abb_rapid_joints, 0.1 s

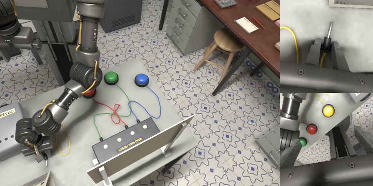R joints 117 -10 -94 119 -69 19 -138, 312 52 413, 0 0 -100, 0 -100 0, 110. L joints 29 -2 -40 62 -34 -77 89, 535 42 15, 20 6 -98, 31 -95 0, 23. Torso joints 914. Camera 758 385 965, -51 7 -86, 1 100 8
T_ROB_R: MoveAbsJ [117.1,-10.2,-93.9,119.5,-68.7,18.8,-137.7], vmax, fine, tool0;
T_ROB_R: g_MoveTo 110.0;
T_ROB_L: MoveAbsJ [29.2,-2.0,-40.0,61.8,-33.9,-76.9,89.4], vmax, fine, tool0;
T_ROB_L: g_MoveTo 22.8;
Set_torso [913.7];

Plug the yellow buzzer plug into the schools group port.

T_ROB_L: g_MoveTo 0.3;
